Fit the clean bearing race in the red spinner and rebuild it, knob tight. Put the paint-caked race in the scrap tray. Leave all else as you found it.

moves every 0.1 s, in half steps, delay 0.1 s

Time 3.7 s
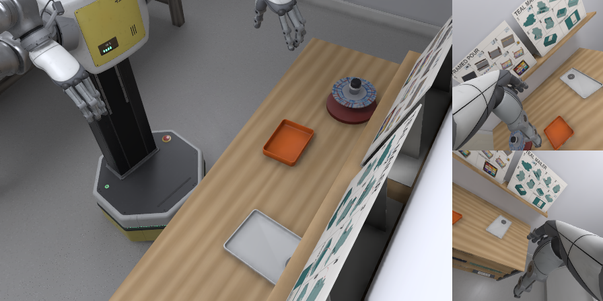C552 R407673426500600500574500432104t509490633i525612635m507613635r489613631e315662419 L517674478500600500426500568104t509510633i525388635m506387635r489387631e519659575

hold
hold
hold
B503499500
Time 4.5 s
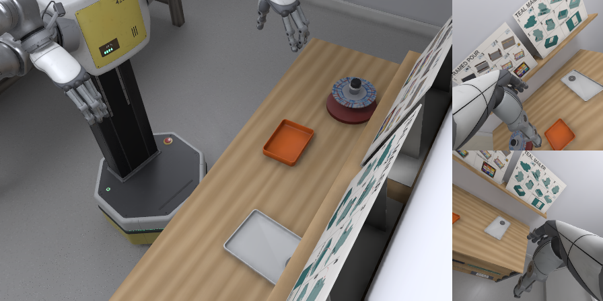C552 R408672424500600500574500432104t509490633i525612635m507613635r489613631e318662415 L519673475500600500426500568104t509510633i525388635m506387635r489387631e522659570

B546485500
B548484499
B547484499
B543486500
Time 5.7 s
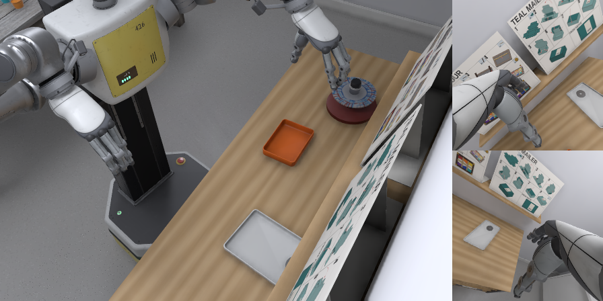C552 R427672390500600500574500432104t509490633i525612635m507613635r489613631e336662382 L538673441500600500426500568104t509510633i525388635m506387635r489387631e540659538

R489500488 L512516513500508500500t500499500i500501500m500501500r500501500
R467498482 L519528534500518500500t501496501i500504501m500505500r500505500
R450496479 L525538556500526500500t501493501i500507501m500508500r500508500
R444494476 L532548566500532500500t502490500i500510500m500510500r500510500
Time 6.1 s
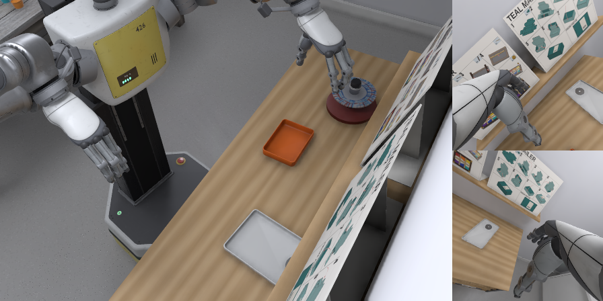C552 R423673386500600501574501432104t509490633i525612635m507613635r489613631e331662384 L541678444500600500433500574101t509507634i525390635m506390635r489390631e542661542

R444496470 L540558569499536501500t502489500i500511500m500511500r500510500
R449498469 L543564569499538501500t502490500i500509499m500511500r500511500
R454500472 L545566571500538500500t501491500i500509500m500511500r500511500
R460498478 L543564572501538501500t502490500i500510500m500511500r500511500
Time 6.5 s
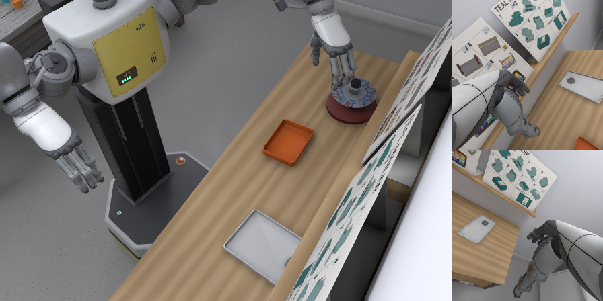C552 R413673381500600500574500432104t509490633i525612635m507613635r489613631e315658396 L548688456500600500451500587078t511496634i525402636m506402635r489401631e544671562

R467498482 L542562571501538501500t502489500i500511500m500511500r500511500
R475498488 L542562571500538500500i500505500m500505500r500505500
R486500494 L542564571500540500500t500497500i500504500m500504500r500504500e482516569
L543564572501540501500t500502500i500501500m500501500
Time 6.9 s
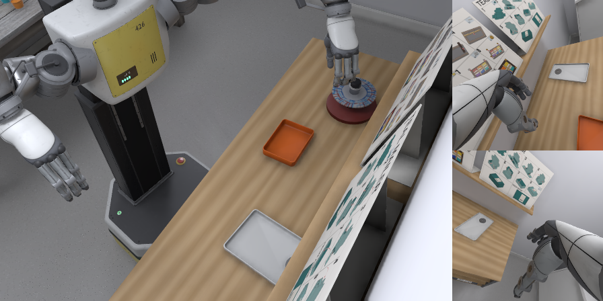C552 R407673376500600500574500432104t509490633i525612635m507613635r489613631e307651406 L557702471500600500478500597054t513484634i525414635m506415635r489414631e542678580

L543562569501538501500t500496500i500505500m500503500
L540562569500538500500t500499500i500501500m500501500
L542562571500538500500t500497500i500502500m500501500
L542562571500538500500t500501500i500499500m500499500
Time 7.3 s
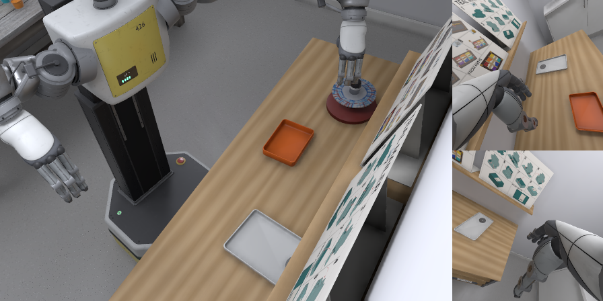C552 R406673376500600500574500432104t509490633i525612635m507613635r489613631e307650407 L567716486500600500506500600049t513482634i525417636m506417635r489416631e539681590

L540564569501538499500t500501500
L540564569501540499500t500501500
L540562569501540499500t500499500
L540562569500540500500t500499500
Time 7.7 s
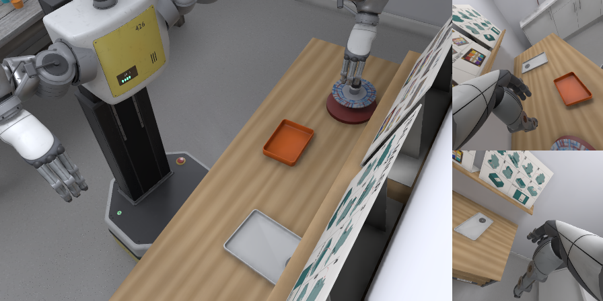C552 R406673376500600500574500432104t509490633i525612635m507613635r489613631e307650407 L577732502500600500538500593051t513483634i525416636m506416635r489416631e538686594

L540562569503538500500
L539562568503538500500
L536558562501536499500
L534552556501532499500e511522468
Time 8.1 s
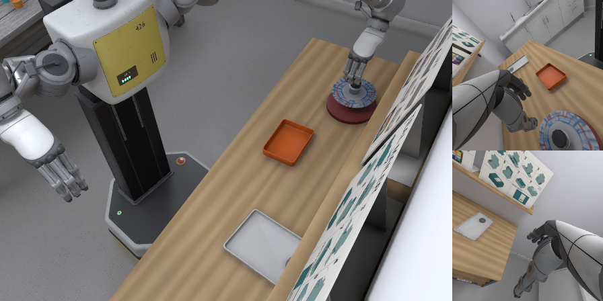C552 R406673376500600500574500432104t509490633i525612635m507613635r489613631e307650407 L586745516499600499562501579050t513482634i525416636m506416635r489416631e539693591

L527542549503528497500
L521532540503524497500
L516524529501518499500
L511516520503512500500
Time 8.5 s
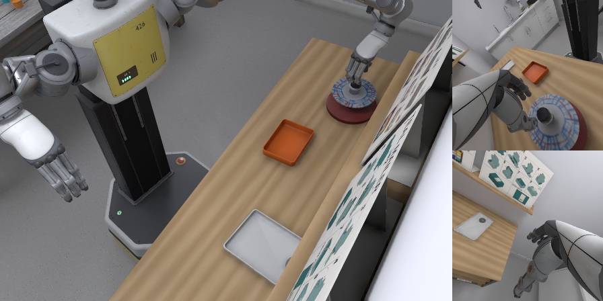C552 R406673376500600500574500432104t509490633i525612635m507613635r489613631e307650407 L591754526500600499576501565050t513482634i525416636m506416635r489416631e540698586

L505508511
L501502504
hold
hold
hold
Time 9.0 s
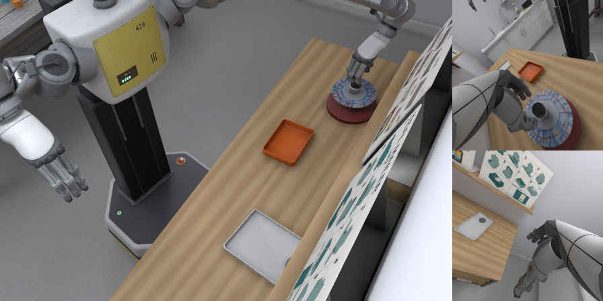C552 R406673376500600500574500432104t509490633i525612635m507613635r489613631e307650407 L593756528500600500578500563050t513482634i525416636m506416635r489416631e541699583

hold
R496500501 L496496501
R494500503
hold
hold
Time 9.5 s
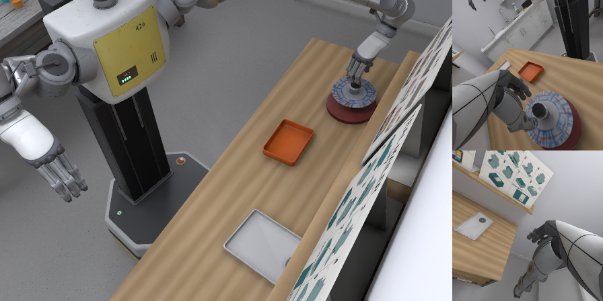C552 R406673376500600500574500432104t509490633i525612635m507613635r489613631e306650408 L593756528500600501578500563050t513482634i525416636m506416635r489416631e541699584

hold
L497514503499506499500t500498500i500502500m500502500r500502500
L496528504499510499500t500499500i500501500m500501500r500504500
L496536504500508500500t501492499i500505499m500502499
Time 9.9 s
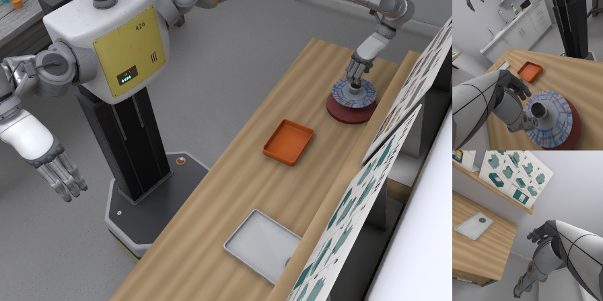C552 R406673376500600500574500432104t509490633i525612635m507613635r489613631e306650408 L592758528500600500580500560048t513481634i525417636m506417635r489416631e541700584

L497534503500504500500t500499500i500502500m500501500r500501500
L496530501t500497500i500502500m500501500r500501500
L497520503t500490499i500506500m500504500
L499510501t500500501i500501500m500502500
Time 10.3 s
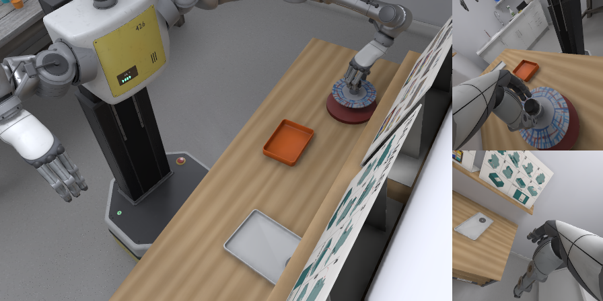C552 R406673376500600500574500432104t509490633i525612635m507613635r489613631e306650408 L592765529500600500581500558043t514478634i525420635m506418635r489419631e541703582

Lt500502500
L497498500
Li500499500
Lt500498500i500502500m500501500r500502500
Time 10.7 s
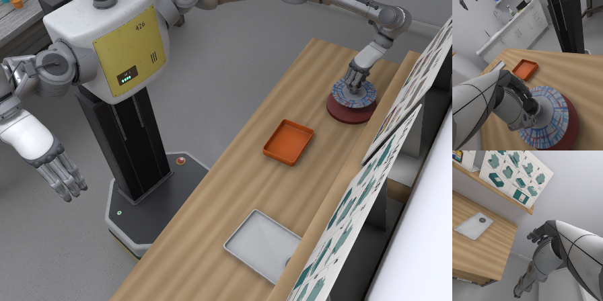C552 R406673376500600500574500432104t509490633i525612635m507613635r489613631e306650408 L592766528500600500581500558041t514478634i525421635m506420635r489420631e541704582

Lt501494500i500505500m500505500r500505500
Lt501491500i500509500m500508500r500509500
Lt502489500i500510500m500510500r500510500
Lt501494500i500501499m500505500
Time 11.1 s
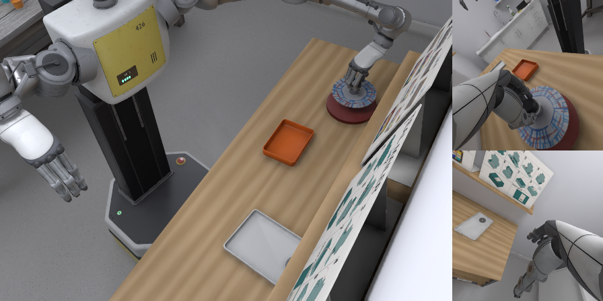C552 R406673376500600500574500432104t509490633i525612635m507613635r489613631e306650408 L592766528500600500581500558033t515473634i525424636m506424635r489424631e541704582

Lt501489497i499507498m500502499r500502500
Lt502476491i498514495m500505497
Lt502475490i498516495m500507496
Lt502476492i498517495m500509497
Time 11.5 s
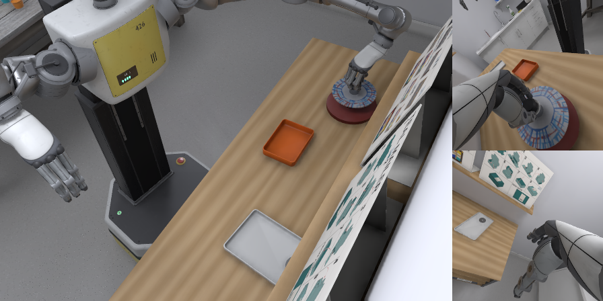C552 R406673376500600500574500432104t509490633i525612635m507613635r489613631e306650408 L592766528500600500581500558028t515469634i525425635m506425635r489430631e541704582

L499498501500496500500t502477493i498518496r500502500
L499496501500492500500t502476492m500510497
L499496501501484499500t502475491i498518495
L497498503500472497500t502472490i497520494m500510497
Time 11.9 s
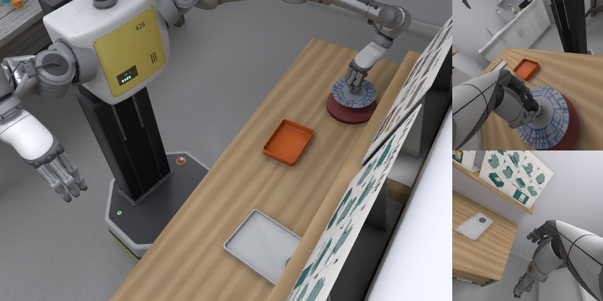C552 R406673376500600500574500432104t509490633i525612635m507613635r489613631e306650408 L592766528500600500580500560027t515469634i526426636m506426635r489431631e541704583

L497498503499448499500t503468487i497521493m500511496e481486556
Re505508490 L497498503500424500500t503466487i497522493
L496496504500402500500t503466486
L496496504500392497500t503467486m499509497e453442599
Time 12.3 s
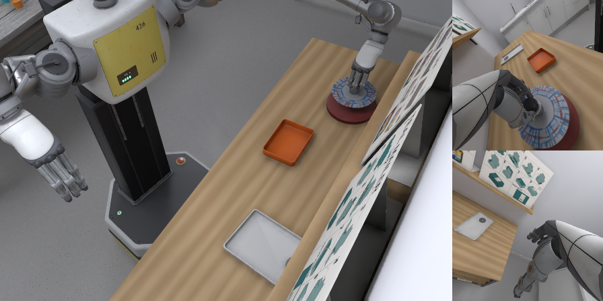C552 R406673376500600500574500432104t509490633i525612635m507613635r489613631e306650408 L592766528500600501554500584025t515469634i527426635m507428634r489432631e537701593

L496498504500396497500t503467486
L494498503499404499500t503467486i496523492
L496498501499412499500t503468486
L496498501499422499500t503468486
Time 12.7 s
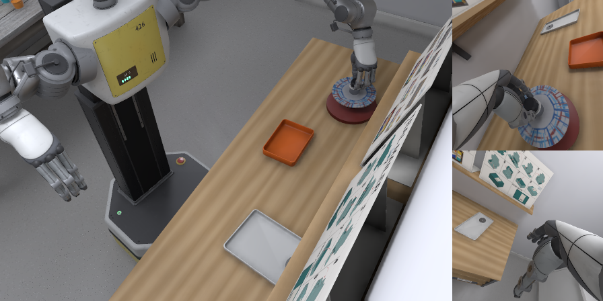C552 R406673376500600500574500432104t509490633i525612635m507613635r489613631e306651407 L592766529500600502483498599025t516468633i527426636m506429634r489432631e529689609

L494498500499428499500t503468486
L494498497499428499500t503467487
L494498497500420497500t503467487m500507498
L494496497501412499500t503467487
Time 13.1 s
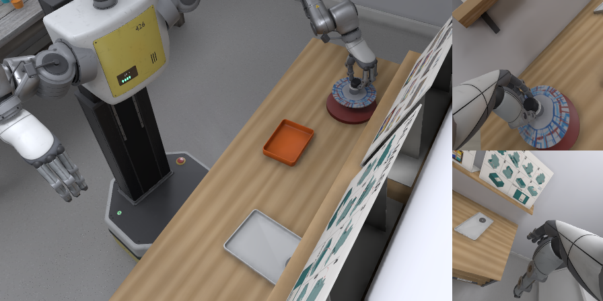C552 R406673376500600500574500432104t509490633i525612635m507613635r489613631e307651407 L592766529499600501429499570025t515469633i527426635m506429634r489432631e525685614

L496496496501402499500t503467486
L499498496501392499500t504467486
L500496494500388497500t504467486
L500496494501386499500t504466486
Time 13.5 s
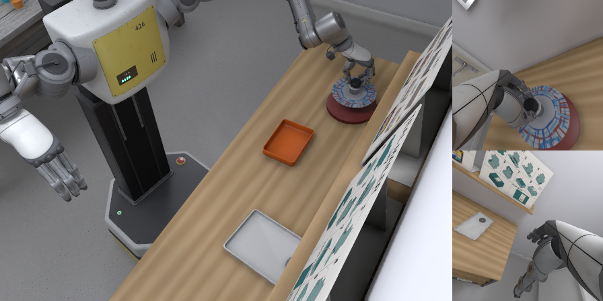C552 R406673376500600500574500432104t509490633i525612635m507613635r489613631e307651407 L591766529499600500400499504025t515469634i527427635m506429635r489432631e528695611

L502496496501390501500t504466486
L502496496501400501500t504466486
L502496496503430500500t504466486
Lt504466486i496522493
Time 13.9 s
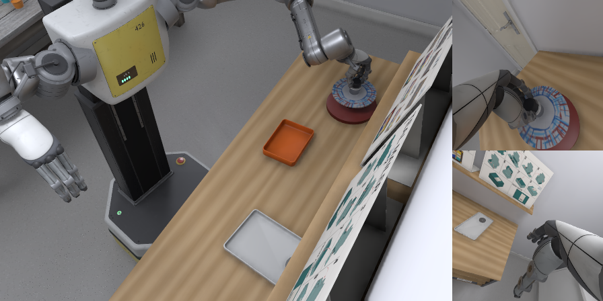C552 R406673376500600500574500432104t509490633i525612635m507613635r489613631e307651407 L591766528500600499424499435025t515469634i527427635m506429635r489432631e534711596

Lt504466486
Lt504466486
Lt503470489i496520494m501506498
L503496497500504500500t501486496i498509498m500503499
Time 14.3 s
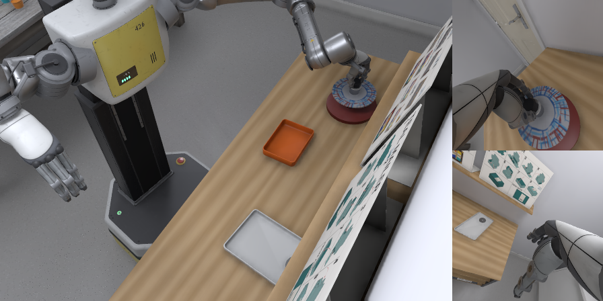C552 R406673376500600500574500432104t509490633i525612635m507613635r489613631e306651407 L591766528500600500428500430025t515469634i526427635m506429635r489432631e536713592

L503498497499512501500t500501500i501500500m500500499
L501498499499538501500i501500500m500499500r500499500
L501498499499566501500i501499500
L500498500500586500500t500499500m500499500r500498500e474446571
